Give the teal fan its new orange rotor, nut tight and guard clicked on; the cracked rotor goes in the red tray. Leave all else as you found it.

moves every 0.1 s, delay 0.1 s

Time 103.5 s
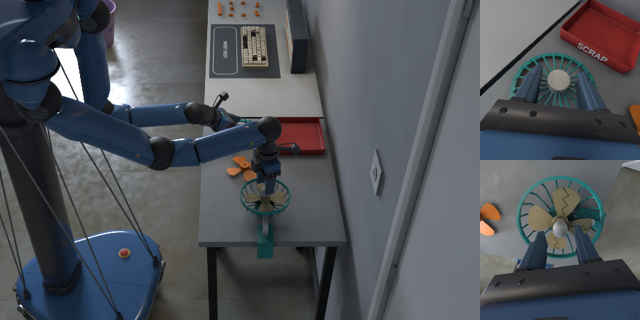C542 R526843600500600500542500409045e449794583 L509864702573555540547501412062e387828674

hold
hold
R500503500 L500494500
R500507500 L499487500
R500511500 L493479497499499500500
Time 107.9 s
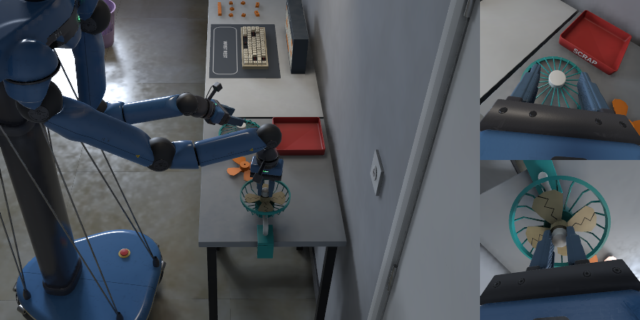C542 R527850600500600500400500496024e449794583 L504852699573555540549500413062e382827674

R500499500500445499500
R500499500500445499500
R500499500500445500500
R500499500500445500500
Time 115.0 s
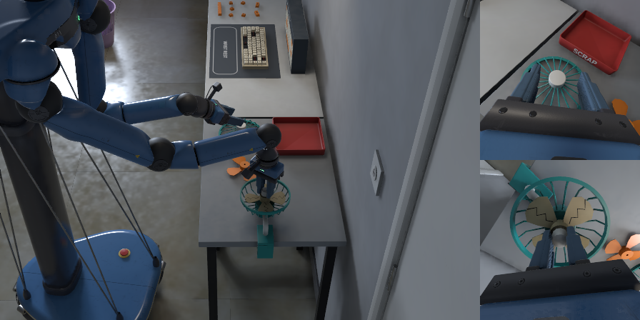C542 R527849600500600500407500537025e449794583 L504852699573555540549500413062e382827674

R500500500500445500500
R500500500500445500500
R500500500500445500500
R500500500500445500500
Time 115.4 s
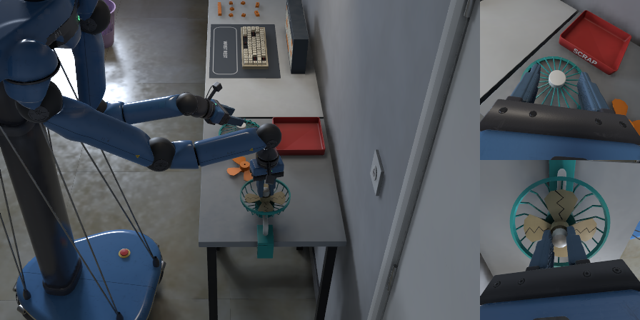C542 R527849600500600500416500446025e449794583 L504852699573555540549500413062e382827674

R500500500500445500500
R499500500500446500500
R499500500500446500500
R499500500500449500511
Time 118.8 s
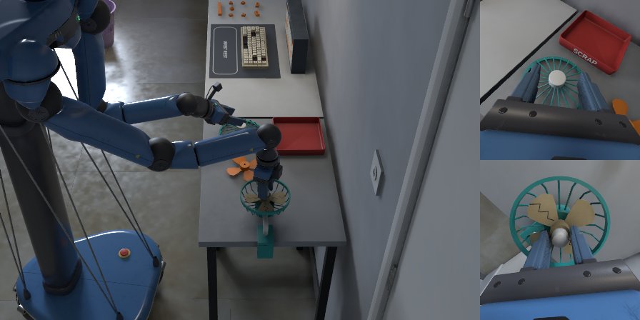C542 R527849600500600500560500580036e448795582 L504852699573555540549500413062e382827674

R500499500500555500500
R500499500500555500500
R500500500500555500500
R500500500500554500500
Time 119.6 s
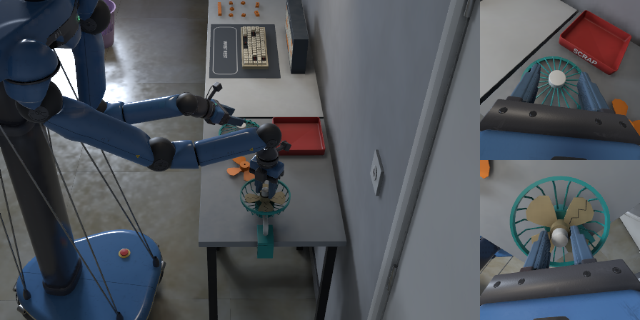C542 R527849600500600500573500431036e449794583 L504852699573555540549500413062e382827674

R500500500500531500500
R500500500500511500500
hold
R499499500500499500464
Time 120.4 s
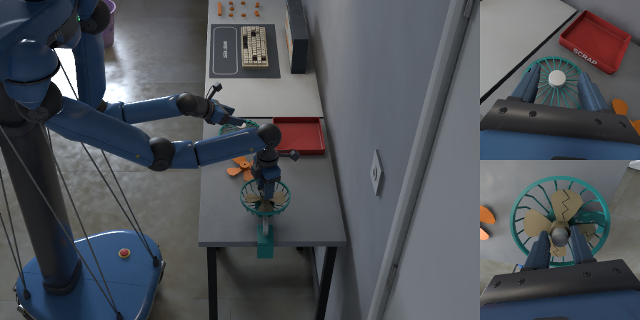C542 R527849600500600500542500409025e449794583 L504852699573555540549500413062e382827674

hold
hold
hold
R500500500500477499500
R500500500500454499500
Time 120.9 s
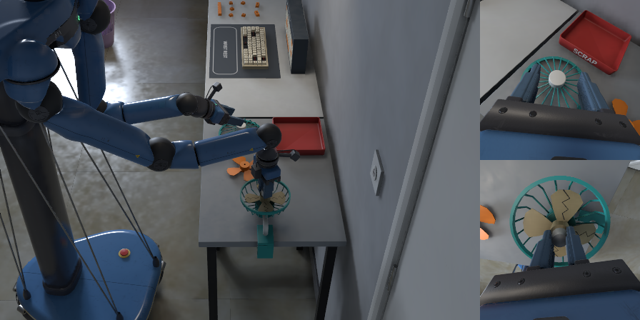C542 R527849600500600500554500416024e448795582 L504852699573555540549500413062e382827674

R500500500500446500500
R500500500500445500500
R500500501500445500500
R500500501500446500500
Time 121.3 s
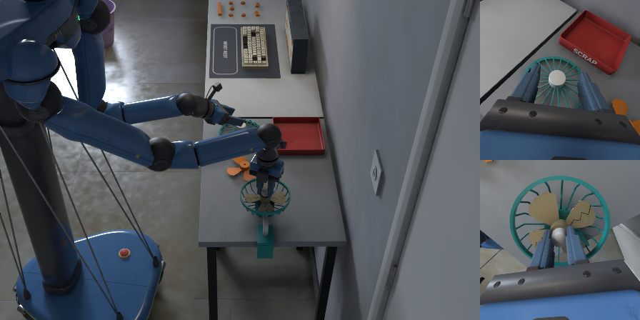C542 R527849600500600500600500494024e449794583 L504852699573555540549500413062e382827674

R500500501500446499500
R500500501500445499500
R500500500500445500500
R499500500500445500500
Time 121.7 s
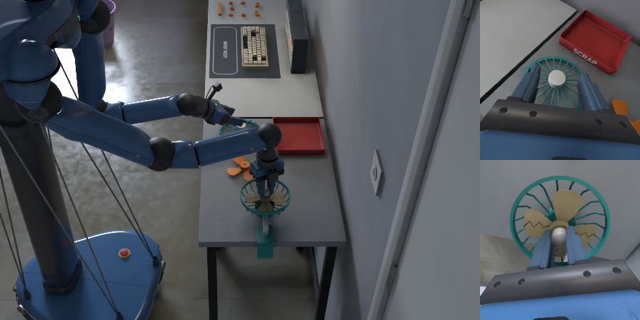C542 R527849600500600500572500570024e449794583 L504852699573555540549500413062e382827674

R499500500500445500500
R499500501501445500500
R499500501501445500500
R499500500501445500500
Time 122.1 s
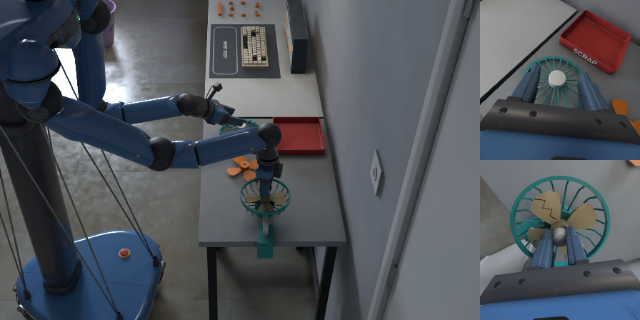C542 R527849600500600499507501600023e449794583 L504852699573555540549500413062e382827674

R499500500501445500500
R499500500500445500500
R499500500500445500500
R499500500500446501500
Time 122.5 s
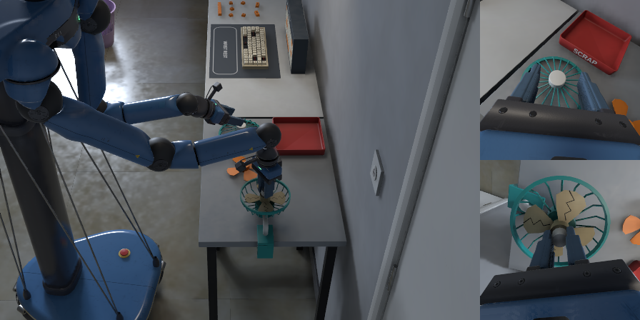C542 R527849600501600500423501564023e448795583 L504852699573555540549500413062e382827674

R499500500500446501500
R499500500500445501500
R499500500500445501500
R499500500500445500500
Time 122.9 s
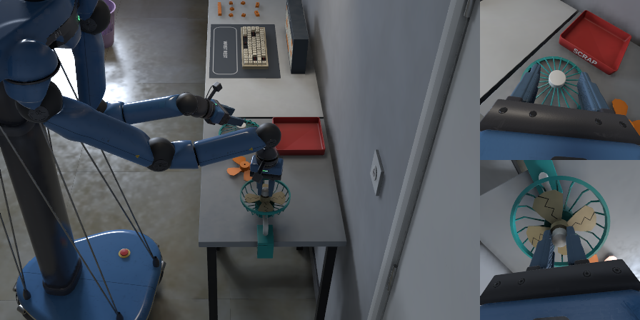C542 R527849600501600500401501486023e448795583 L504852699573555540549500413062e382827674

R500500500500445500500
R500500500500445501500
R500500500500445500500
R500500500499445500500
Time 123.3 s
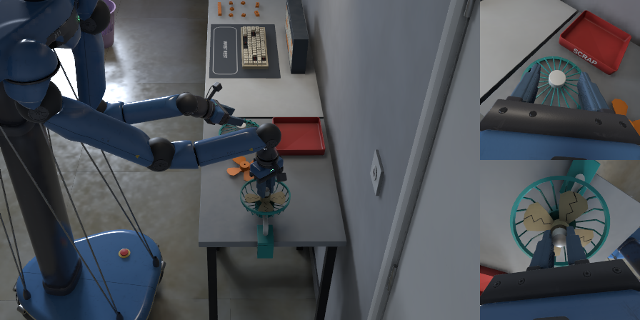C542 R527849600500600500436501423023e448795582 L504852699573555540549500413062e382827674

R500500500499445500500
R500500500499449500513
R500500500500468500500
hold
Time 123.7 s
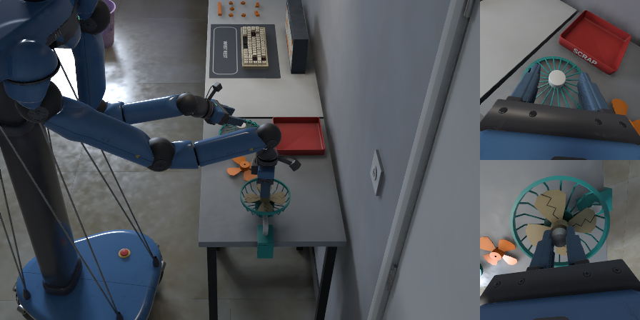C542 R527849600500600501501501400036e449794582 L504852699573555540549500413062e382827674

hold
R500500500499504500500
R500499500499523500500
R500499500500544500500
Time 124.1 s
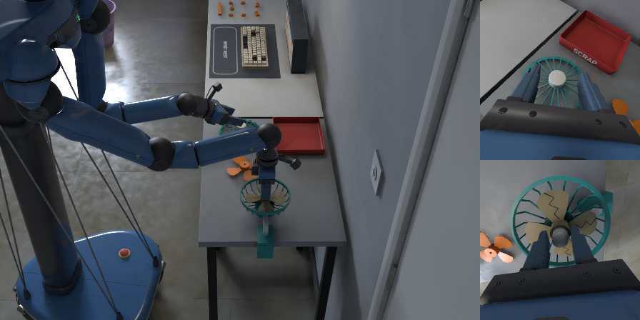C542 R527849600500600500486500401036e449794583 L504852699573555540549500413062e382827674

R500499500500553500500
R500500500500554500500
R500500500500555500500
R500500500500555500500
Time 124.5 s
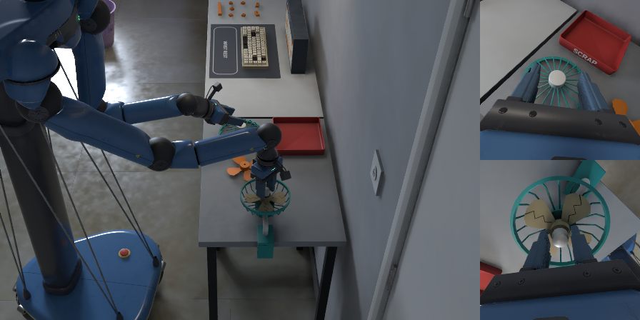C542 R527849600500600500412500452036e449794583 L504852699573555540549500413062e382827674

R500499500500555500500
R499499500500555500500
R499500500500554500500
R500500500500554500500
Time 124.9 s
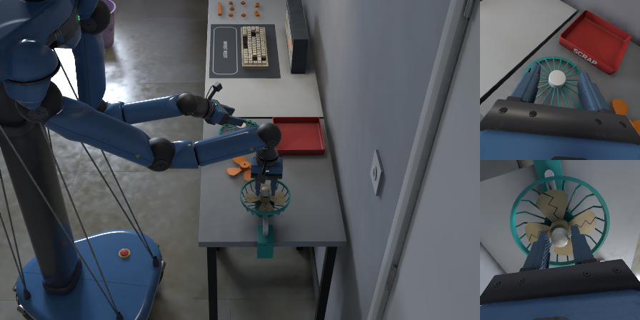C542 R527849600500600500406500533036e448795583 L504852699573555540549500413062e382827674

R500500500500555500500
R500500500500555500500
R500500500500555500500
R500499500500555500500
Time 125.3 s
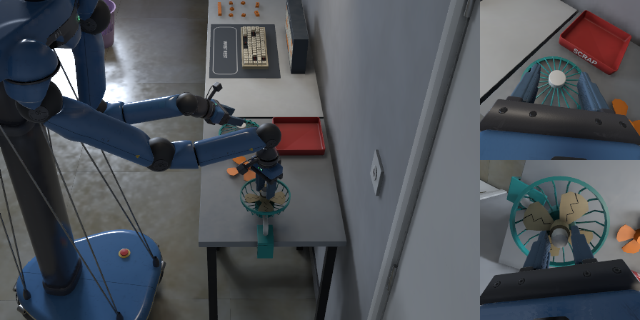C542 R527849600500600500452500588036e448795583 L504852699573555540549500413062e382827674

R500499500500555500500
R500500500500554500500
R499500500500554500500
R499500500500555500500
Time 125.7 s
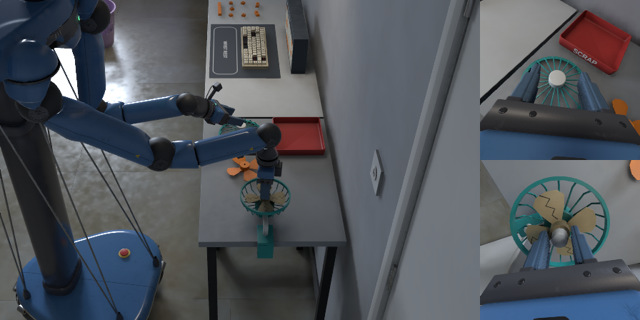C542 R527849600500600500533500594036e449794583 L504852699573555540549500413062e382827674

R500500500501555500500
R500499500501555500500
R500499500500555500500
R500500500500554500500
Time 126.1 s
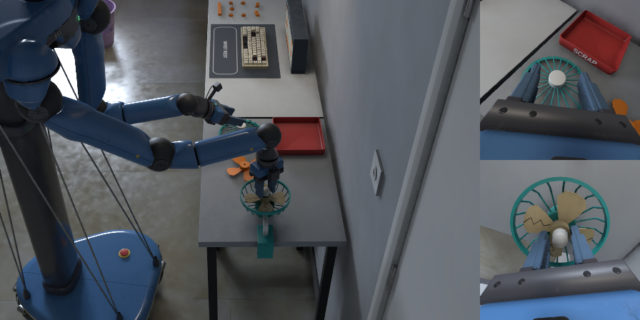C542 R527849600500600500596500529036e449794583 L504852699573555540549500413062e382827674

R500500500500554500500
R500500500500555500500
R500499500500555500500
R500499500500555500500
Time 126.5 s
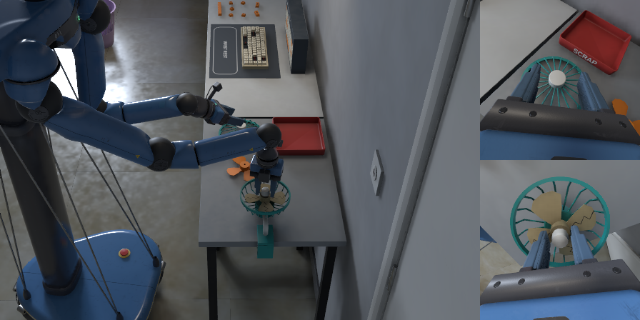C542 R527849600500600500590500457036e449794583 L504852699573555540549500413062e382827674

R500500500500555500500
R500500500500551500500
R499500500500531500500
R499500500500511500500
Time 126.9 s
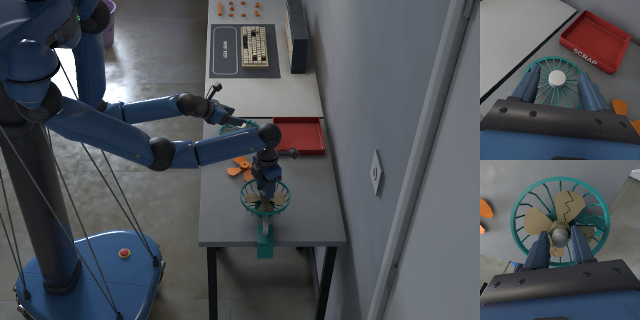C542 R527849600500600500542500409036e449794583 L504852699573555540549500413062e382827674

hold
R500499500500500500464
hold
hold
hold
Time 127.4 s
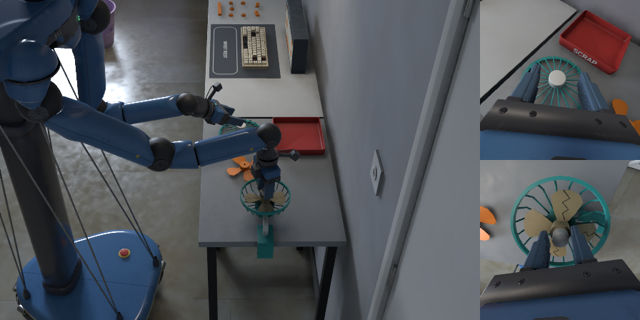C542 R527849600500600500541500409032e449794583 L504852699573555540549500413062e382827674

hold
hold
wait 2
R500500500500476500500
R500500500500453500500
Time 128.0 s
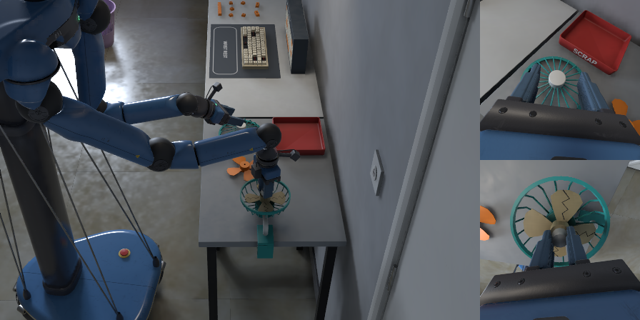C542 R527849600500600500554500416024e449794583 L504852699573555540549500413062e382827674

R500500500500446500500
R500500500500445500500
R500500500500445500500
R500500500500446500500
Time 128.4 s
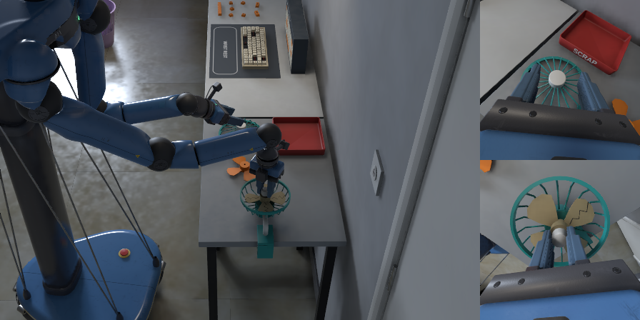C542 R527849600500600500596500473024e449794583 L504852699573555540549500413062e382827674

R500500500500445500500
R500500500500445500500
R500500500500445500500
R500500500500445500500
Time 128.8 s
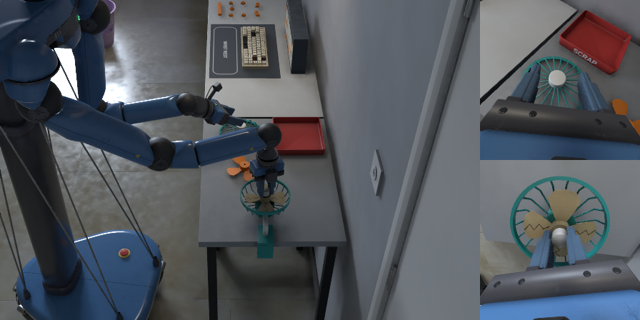C542 R527849600500600500578500562024e449794583 L504852699573555540549500413062e382827674

R500500500500445500500
R500500500500445500500
R500500500500445500500
R500500500500445500500
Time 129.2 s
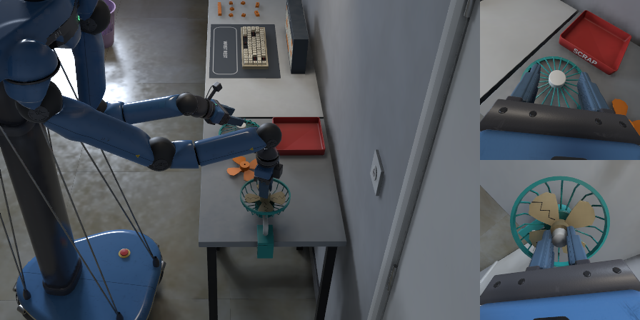C542 R527849600500600500506500600024e449794583 L504852699573555540549500413062e382827674

R500500500500446500500
R499500500500446500500
R499500500500445500500
R500500500500445500500
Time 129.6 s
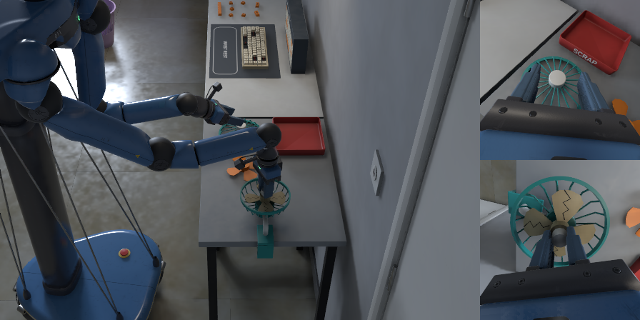C542 R527849600500600500438500579024e449794583 L504852699573555540549500413062e382827674

R500500500500445500500
R500500500500445500500
R500500500500445500500
R500500500500445500500
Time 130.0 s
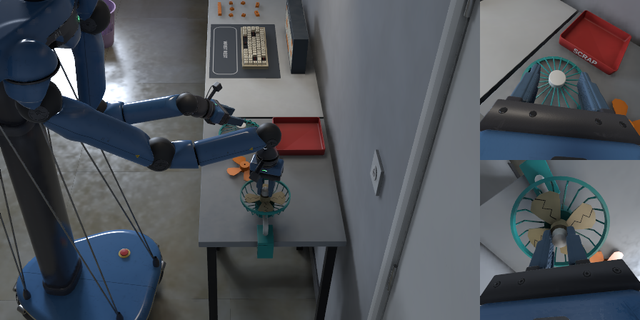C542 R527849600500600500400500496024e449794583 L504852699573555540549500413062e382827674

R500500500500445500500
R500500500500446500500
R500500500500445500500
R500500500500445500500
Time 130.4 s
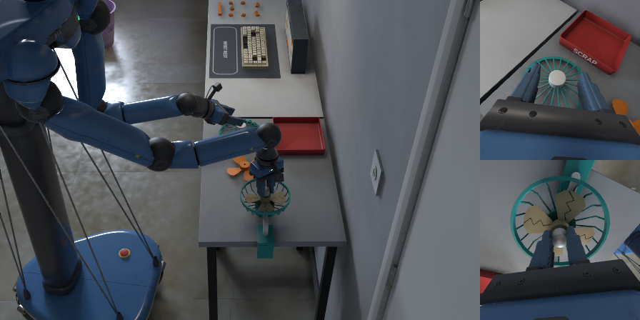C542 R527849600500600500428500431024e449794583 L504852699573555540549500413062e382827674

R500500500500445500500
R500500500500449500512
R500500500500468500500
R500500500500489500500
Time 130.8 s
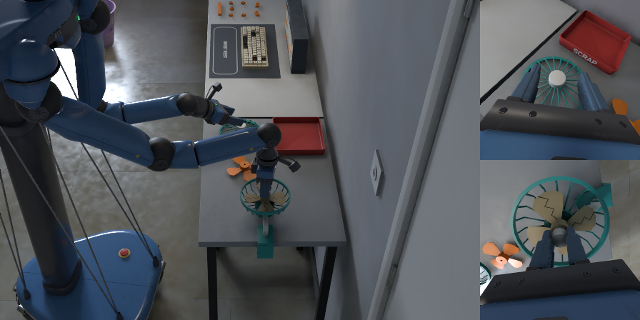C542 R527849600500600500497500400024e449794583 L504852699573555540549500413062e382827674

hold
R500499500500504500500
R500499500500523500500
R499500500500543500500
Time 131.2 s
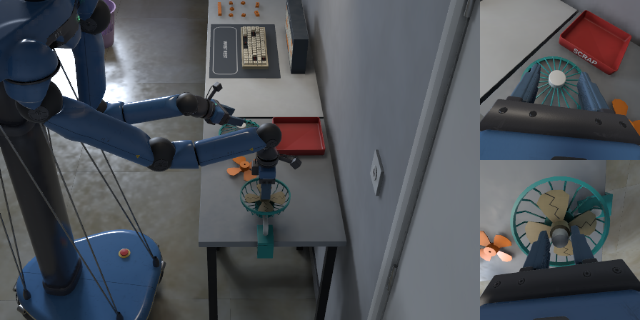C542 R527849600500600500494500400036e449794583 L504852699573555540549500413062e382827674

R499500500500552500500
R500500500500554500500
R500500500500554500500
R500500500500554500500
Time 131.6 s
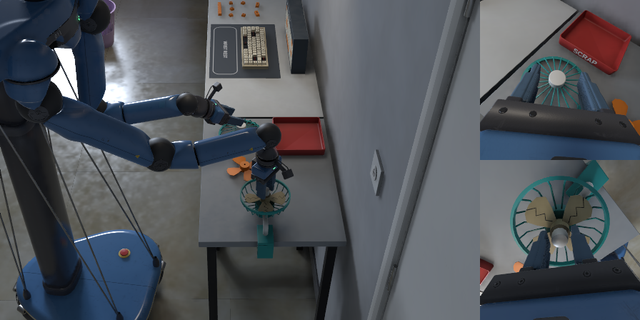C542 R527849600500600500419500442036e448795582 L504852699573555540549500413062e382827674

R500499500500554500500
R500499500500554500500
R500500500500554500500
R499500500500554500500
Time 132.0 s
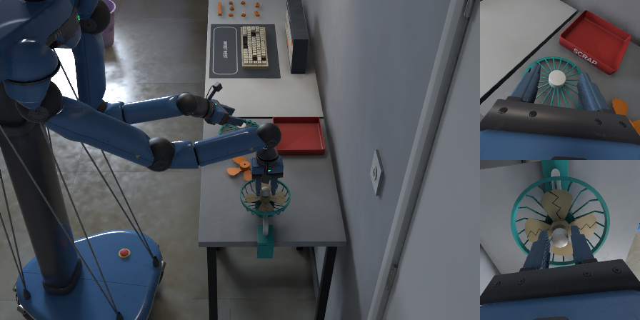C542 R527849600500600500401500510036e448795583 L504852699573555540549500413062e382827674

R499500500500554500500
R500500500500550500500
R500500500500531500500
R500499500500511500500
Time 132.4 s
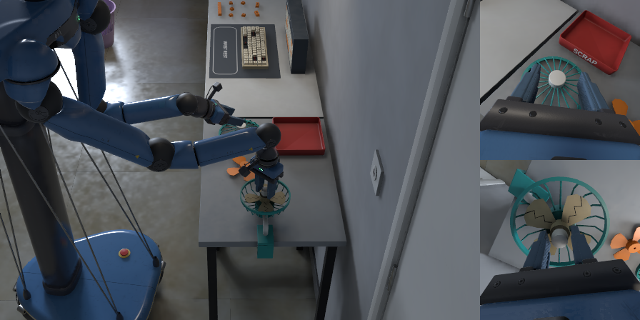C542 R527849600500600500434501576036e448795583 L504852699573555540549500413062e382827674

hold
R500499500500500500464
hold
hold
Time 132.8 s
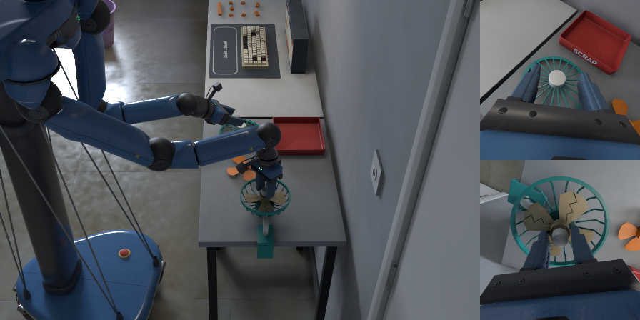C542 R527849600500600500438501578036e448795583 L504852699573555540549500413062e382827674

hold
hold
hold
R500500500500496500500
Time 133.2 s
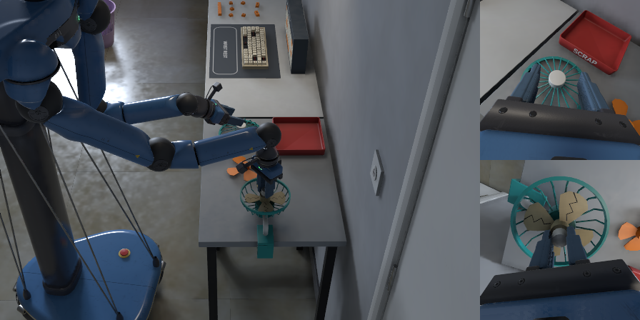C542 R527849600500600500437501578025e448795583 L504852699573555540549500413062e382827674

R500500500500477500500
R500500500500457500500
R500499500500448500500
R500499500500446500500
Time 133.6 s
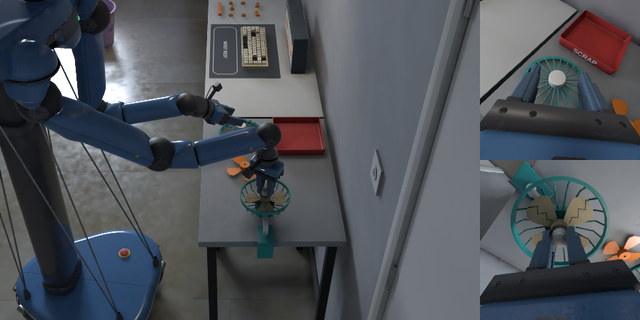C542 R527849600500600500403500525025e448795583 L504852699573555540549500413062e382827674

R500499500500446500500
R500499500500446500500
R500498500500446500500
R500498500500446500500
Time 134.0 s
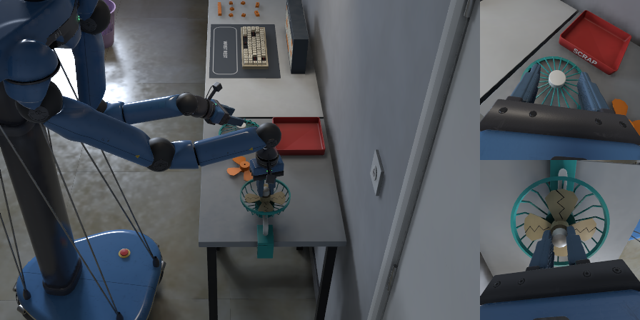C542 R527849600500600500416500446025e448795582 L504852699573555540549500413062e382827674

R500498500500446500500
R500498500500446500500
R499498500500446500500
R499499500500450500500
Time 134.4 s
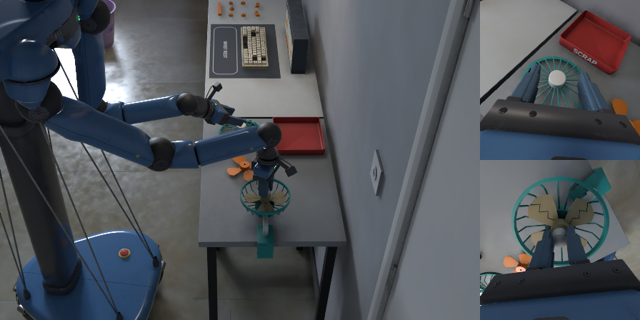C542 R527848600500600500482500402025e449794582 L504852699573555540549500413062e382827674

R500500500500469500500
R500500500500489500500
hold
hold
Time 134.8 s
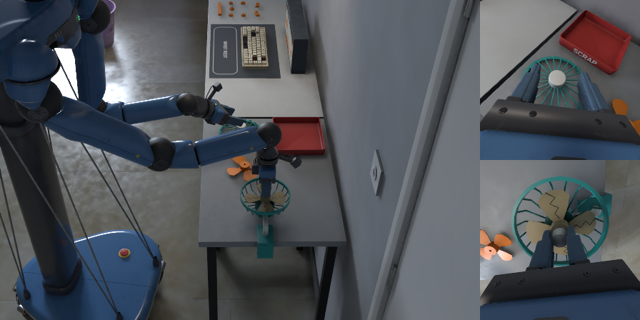C542 R527848600500600500501500400025e449794582 L504852699573555540549500413062e382827674

R500494500 L501499494500502500500
R500488499499500499500 L503498485500504500500
R498485493499502496500 L505496472500507500500
R495484484498504492500 L508494460500511500500
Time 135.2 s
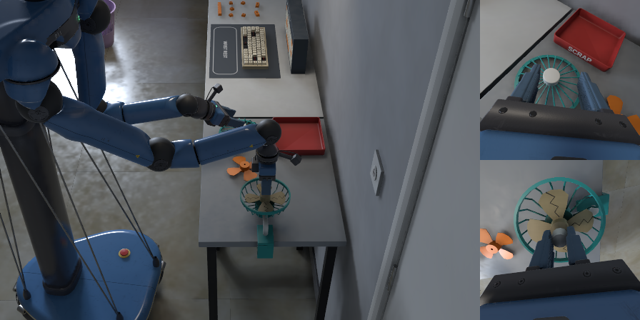C542 R526843598505600499499499400025e447796582 L506851690576555534541500409062e382827675

R493486472497506486500 L510492451500514500500
R490490463496508481500 L510491447500515500500
R488494458495509478500 L510492446500515501500
R488495457494509478500 L511492445500515501500
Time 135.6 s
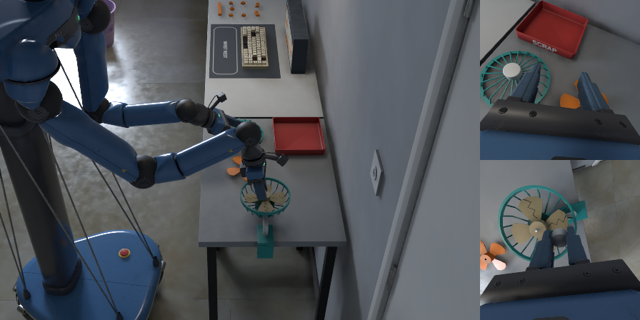C542 R523839584529595493488496401025e432811576 L510848670581556519523500403062e386828676

R488495457494510478500 L510493445500515500500
R488495457495510478500 L510492446499515500500
R487496457495511477500 L510493446499514501500
R487495458495511478500 L510492446500513501500
